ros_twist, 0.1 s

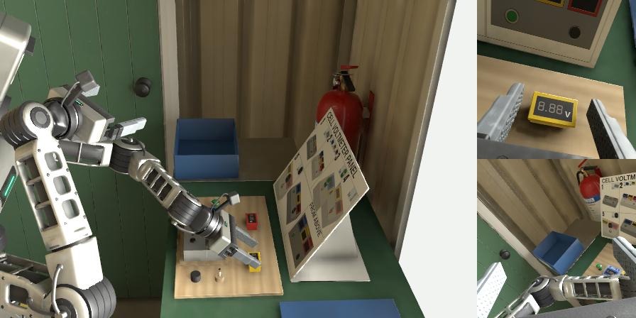R 357 -59 464, 55 80 -23, 73 -60 -32, 110. L 639 -9 50, 77 -4 -64, -5 -100 0, 66. Camera 472 -993 880, 11 86 -50, 99 -12 2

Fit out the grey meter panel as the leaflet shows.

right_twist: {linear: {x: 0.000, y: 0.000, z: 0.000}, angular: {x: 0.00, y: 0.00, z: 0.00}}
right_gripper: {position: 0.110}
left_twist: {linear: {x: 0.007, y: -0.003, z: -0.030}, angular: {x: 0.00, y: 0.00, z: 0.00}}
left_gripper: {position: 0.066}
